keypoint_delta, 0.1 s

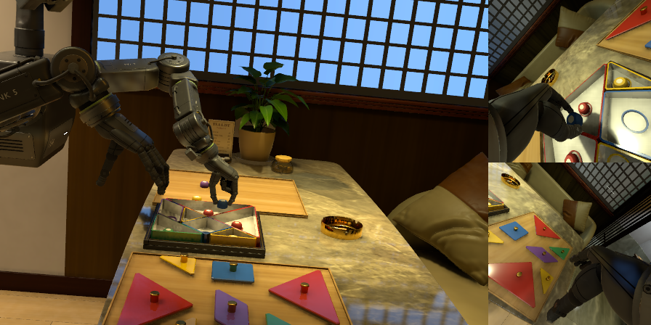R -157 276 935, 0 100 0, 100 0 2, 81, tips 13 -10 103, 18 89 104, 3 90 105, -11 90 102, -24 88 86. L -8 453 1454, 1 100 0, -100 1 -3, 14, tips 13 -20 104, 12 -55 106, 6 -38 53, -9 -35 47, -18 -35 43. Base. Camera 539, 2 23 97, 100 -10 0

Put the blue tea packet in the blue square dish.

R500500500500500500500500500 L473508442514499499486499498t501489498i502510497m500500500r500500500l500500500 B500500500
